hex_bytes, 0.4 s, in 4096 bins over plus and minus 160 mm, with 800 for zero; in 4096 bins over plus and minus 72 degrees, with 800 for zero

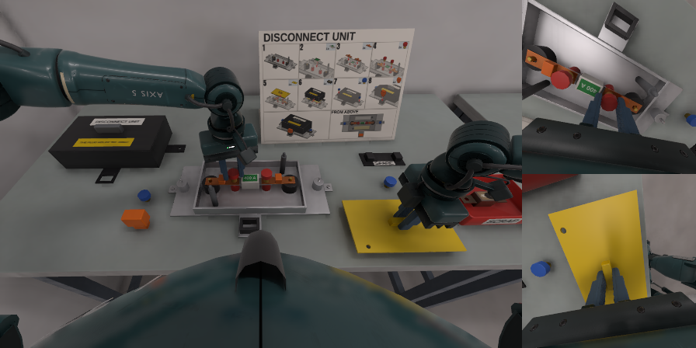R 302 420 224, 0 100 0, 2 0 -100, 13. L -67 398 337, -1 100 1, -96 -1 -28, 26. Base. Head 0 50. Camera 458, 0 77 64, 100 0 0

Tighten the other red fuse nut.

800800800800800800FFE7FC803803801804DA9D87800800800800800
